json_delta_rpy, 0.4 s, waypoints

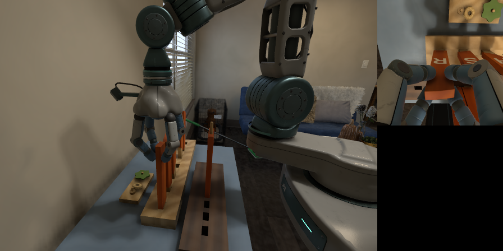R 477 -11 196, 0 0 -100, -73 -68 -1, 26, tips 0 -22 158, 22 0 158, 0 23 157, -23 0 158. Base. Camera 374 371 405, 9 -94 -34, -100 -10 1

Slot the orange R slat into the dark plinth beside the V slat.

{"arm": {"position": {"x": 0.4, "y": 0.0, "z": -1.2}, "rotation": {"roll": 0.1, "pitch": -0.2, "yaw": 0.0}, "grip": 0.03, "thumb": {"thumb_x": 0.0, "thumb_y": 19.0, "thumb_z": -10.5}, "index": {"index_x": -29.4, "index_y": 0.0, "index_z": -16.3}, "middle": {"middle_x": 0.0, "middle_y": -27.5, "middle_z": -15.0}, "ring": {"ring_x": 27.7, "ring_y": 0.0, "ring_z": -16.1}}, "base": {"forward": 0.2, "left": 0.0, "turn_left": 0.0}}
